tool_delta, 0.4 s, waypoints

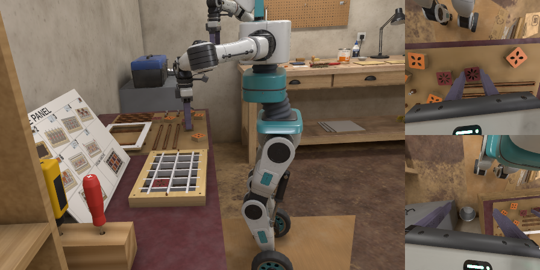R 62 169 1686, 0 100 0, -23 0 -97, 128. L -83 416 1252, 0 100 0, 12 0 -99, 43. Base. Camera 450, -2 35 94, 100 5 0

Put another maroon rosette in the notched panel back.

L498507477500500500490 B500500500
